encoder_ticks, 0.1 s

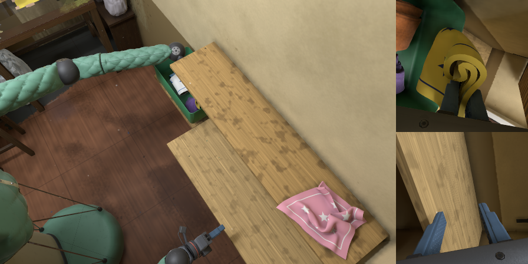R joints -9 29 8 115 25 -35 -84, 728 -470 865, 95 4 -31, 31 1 95, 50. L joints 60 25 -55 58 111 -62 -160, 1027 93 948, 15 -85 -50, 9 -49 87, 10. Torso joints 743. Base. Camera 595 -554 2079, 23 37 -90, 84 -55 -2
1950,2378,2134,3356,2330,1654,1098,50,2736,2334,1419,2707,3309,1341,229,10,743,0,0,2048

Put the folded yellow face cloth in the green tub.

1950,2378,2134,3356,2330,1654,1098,50,2733,2327,1419,2699,3306,1344,225,5,743,0,0,2048
